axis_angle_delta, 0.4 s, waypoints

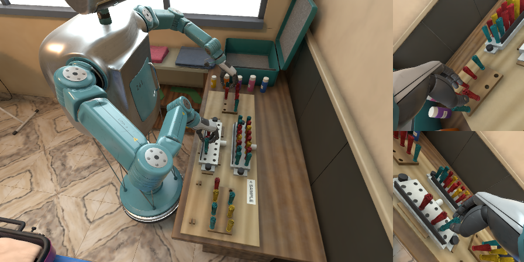R 394 -75 943, 0 0 -100, 98 22 0, 13, tips 15 32 124, 21 60 125, 4 60 125. L 452 348 933, 0 0 -100, -98 19 0, 31, tips 15 -24 125, 21 -69 126, 4 -70 126. Base. Camera 454 -644 1628, -12 66 -74, 98 17 -1

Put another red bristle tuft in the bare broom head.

right position: 0.0 0.0 -0.4; rotation: -0.11 0.96 0.26 0.2; gripper: 0.0; thumb: 0.1 1.6 -0.5; index: -0.1 -1.2 -0.4; middle: 0.0 -0.6 -0.2
left position: 0.0 0.0 -1.8; rotation: 1.00 0.02 -0.01 0.4; gripper: 1.8; thumb: 0.0 -0.6 0.0; index: 0.0 0.6 0.0; middle: 0.0 0.6 0.0
base: 0.0 0.1 0.0
